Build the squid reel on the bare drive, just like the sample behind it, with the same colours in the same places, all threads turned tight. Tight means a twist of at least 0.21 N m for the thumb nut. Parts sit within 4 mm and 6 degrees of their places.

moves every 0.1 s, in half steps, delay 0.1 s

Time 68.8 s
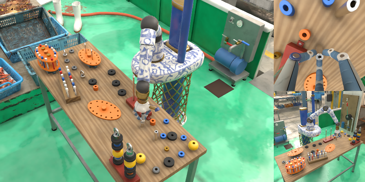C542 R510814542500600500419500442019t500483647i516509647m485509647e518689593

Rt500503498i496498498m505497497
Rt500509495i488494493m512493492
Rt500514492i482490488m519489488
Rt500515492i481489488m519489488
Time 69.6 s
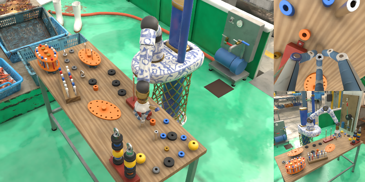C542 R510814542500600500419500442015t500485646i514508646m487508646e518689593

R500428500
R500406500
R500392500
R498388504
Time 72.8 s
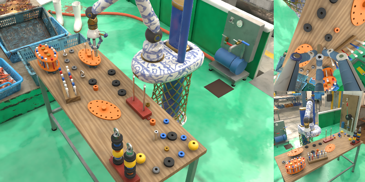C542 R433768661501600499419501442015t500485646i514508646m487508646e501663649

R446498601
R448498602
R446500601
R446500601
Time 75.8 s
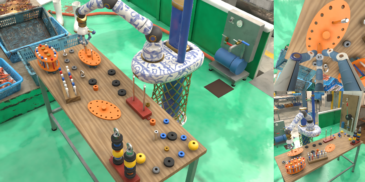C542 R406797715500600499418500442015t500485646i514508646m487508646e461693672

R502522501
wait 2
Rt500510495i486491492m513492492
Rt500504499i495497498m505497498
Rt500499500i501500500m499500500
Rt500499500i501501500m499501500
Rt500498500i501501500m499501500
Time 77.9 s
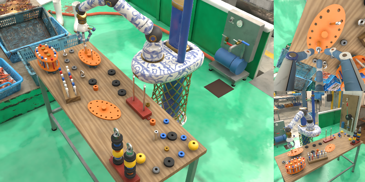C542 R407787713500600500418499442032t500476646i521512647m479512647e464689671

R545470409
R550482404
R550488402
R549488399501502498500
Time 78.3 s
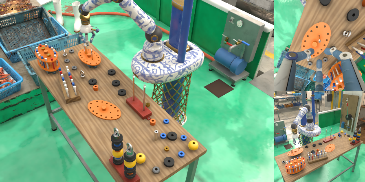C542 R417781694499600500418499442033t500475646i522512647m479512647e474677660

R549488399
R549488399
R551488400
R550488402
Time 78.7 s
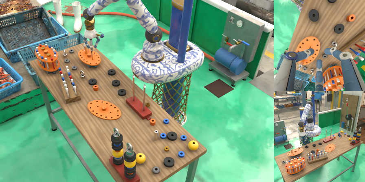C542 R427779674499600501418500443033t500475646i522512647m479512647e487669651

R550488402
R549488401
R549488399
R551490400
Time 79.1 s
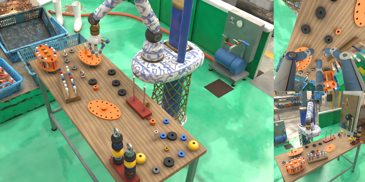C542 R438776653499600501418500443033t500475646i522512647m479512647e499664647

R551490400
R550488402
R552486403
R554486404
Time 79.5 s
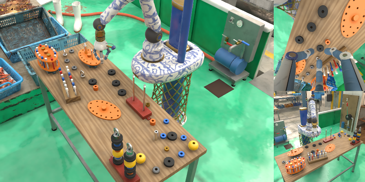C542 R448774633499600501418500443033t500475646i522512647m479512647e509661646

R554488404
R554488404
R556486404
R558484405496500498500
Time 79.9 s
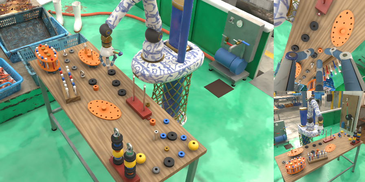C542 R459771613499600502418500443033t500475646i522512647m479512647e514660645

R562486407
R562488407
R562490407
R563492409499500497500
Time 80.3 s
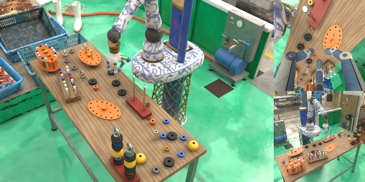C542 R472769593499600501418500443033t500475646i522512647m479512647e517660642

R564494410
R565496408
R564498410
R564502410
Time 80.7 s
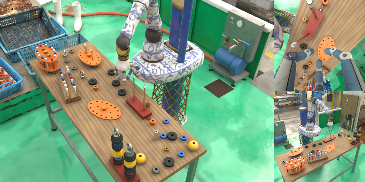C542 R485767574500600501418500443033t500475646i522512647m479512647e518661634

R565508413e515520445
R567514413
R567524413
R564532416
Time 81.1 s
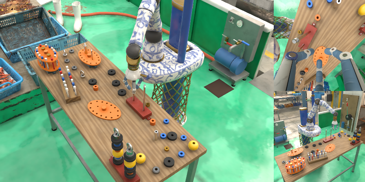C542 R499769556500600501418500443033t500475646i522512647m479512647e521666623

R562542420
R561548424
R559556427
R557562428
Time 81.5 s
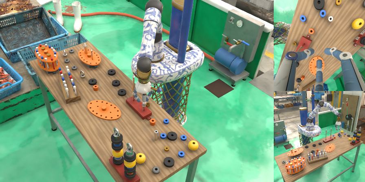C542 R512778539500600501418500443033t500475646i522512647m479512647e524673608

R558566431
R555568432498500499500
R551566437
R546564443
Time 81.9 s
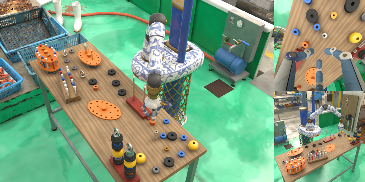C542 R524792524500600501418501443033t500475646i522512647m479512647e528686594

R532556461
R516544478
R503524493
hold
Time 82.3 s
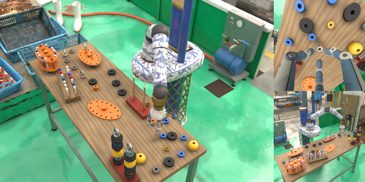C542 R530802517500600501418500443033t500475646i522512647m479512647e532697586

hold
hold
R498500499
hold
R500500500
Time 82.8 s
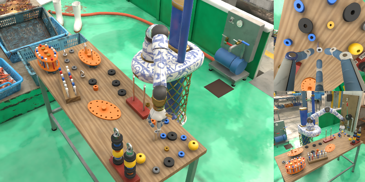C542 R529803517500600500418500443033t500475646i522512647m479512647e532698586

hold
R500502500
R500512500
R497526501t500502500i498499500m502499500
R497538501t500503499i495498498m505497498
R497542501t500501500i498499500m501499500
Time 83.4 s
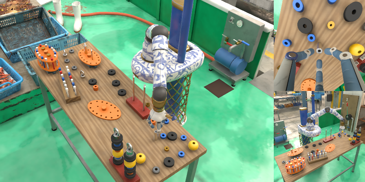C542 R529805517500600500418500443033t500476646i522512647m479512647e531699585

R499536502
R499530502
R500518500
hold
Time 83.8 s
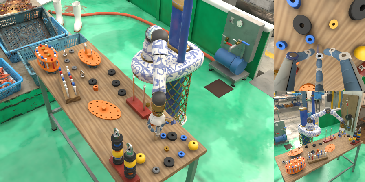C542 R529813517500600500418500443029t500477646i519511647m480511647e531703582

hold
Rt500502500i498499500m503499500
Rt500504500i496497500m505497500
Rt500504500i496497500
Rt500504500i495497500m505497500
